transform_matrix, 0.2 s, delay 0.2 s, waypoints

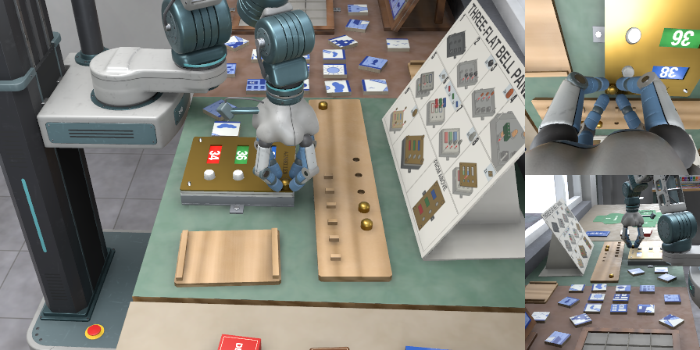R 415 -308 56, 0 1 -100, 67 74 0, 24, tips 0 -21 157, 22 0 157, 0 22 157, -22 0 157. Base. Camera 457 -1209 725, -7 80 -59, 100 7 -3
matrix: -0.744 0.669 0.000 0.415 0.669 0.744 0.005 -0.308 0.003 0.004 -1.000 0.056; gripper: 0.024; thumb: 0.000 -0.021 0.157; index: 0.022 0.000 0.157; middle: 0.000 0.022 0.157; ring: -0.022 0.000 0.157
base: 0.000 0.000 0.000

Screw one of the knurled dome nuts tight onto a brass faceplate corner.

matrix: -0.939 -0.344 0.001 0.415 -0.344 0.939 0.006 -0.308 -0.003 0.006 -1.000 0.052; middle: 0.000 0.021 0.157; ring: -0.020 0.000 0.157
base: 0.000 0.000 -0.001
